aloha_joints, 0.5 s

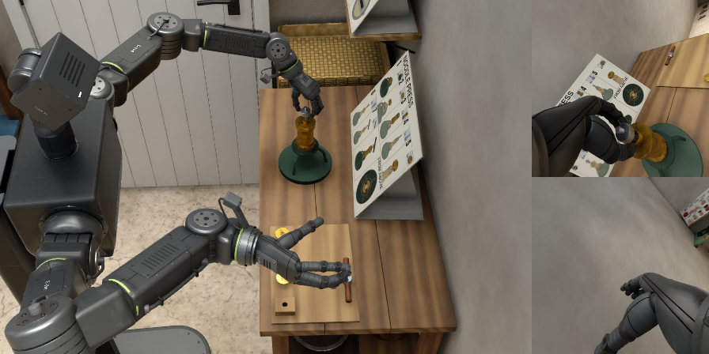R joints -8 125 21 135 -153 71 15, 525 -301 626, 96 27 -4, 27 -96 2, 81, tips 13 -10 103, 18 89 104, 3 90 105, -11 90 102, -24 88 86. L joints 75 65 -89 69 112 -47 -42, 575 425 223, -2 2 -100, -82 57 2, 31, tips 13 -18 104, 20 -61 105, 6 -62 105, -7 -33 49, -18 -32 44. Torso joints 852. Base. Camera 410 -873 1473, 2 65 -76, 100 -8 -4
[1.312, 1.142, -1.551, 1.210, 1.960, -0.819, -0.741, 0.38, 0.013, -0.018, 0.104, 0.020, -0.061, 0.105, 0.006, -0.062, 0.105, -0.007, -0.033, 0.049, -0.018, -0.032, 0.044, -0.142, 2.174, 0.365, 2.362, -2.665, 1.241, 0.263, 1.00, 0.013, -0.010, 0.103, 0.018, 0.089, 0.104, 0.003, 0.090, 0.105, -0.011, 0.090, 0.102, -0.024, 0.088, 0.086, 0.852, 0.000, 0.000, 0.000]

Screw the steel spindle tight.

[1.374, 1.158, -1.664, 1.579, 0.872, -0.968, 1.193, 0.38, 0.012, -0.020, 0.104, 0.020, -0.060, 0.105, 0.005, -0.060, 0.105, -0.008, -0.033, 0.056, -0.018, -0.032, 0.050, -0.150, 2.174, 0.364, 2.362, -2.672, 1.244, 0.269, 1.00, 0.013, -0.010, 0.103, 0.018, 0.089, 0.104, 0.003, 0.090, 0.105, -0.011, 0.090, 0.102, -0.024, 0.088, 0.086, 0.855, 0.000, 0.000, 0.000]
